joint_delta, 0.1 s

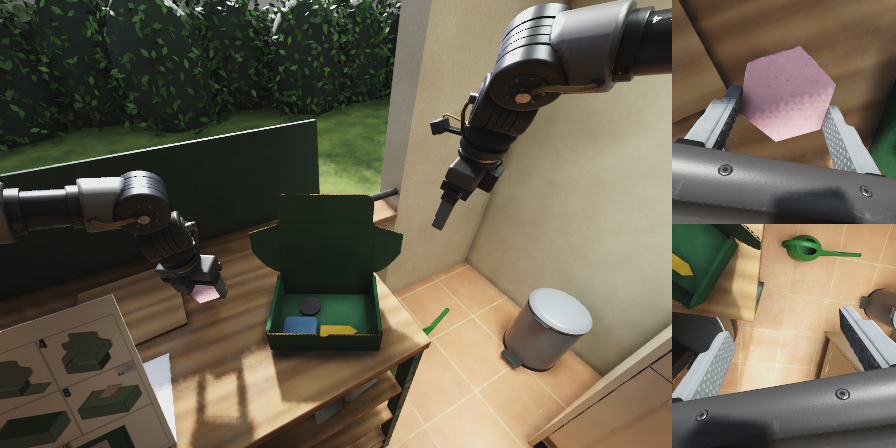R joints 129 20 -127 92 -59 26 -71, 605 -196 1180, 19 5 -98, 78 -61 12, 95. L joints 97 44 -111 103 -67 -8 -34, 550 328 961, 18 0 -98, -3 -100 -1, 72. Torso joints 803. Base. Head 3 39. Camera 136 4 1510, 78 4 -63, 5 -100 0

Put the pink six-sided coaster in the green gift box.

R468495511463493510382500 L491434513518486487588490 T502 B500500500 E500500
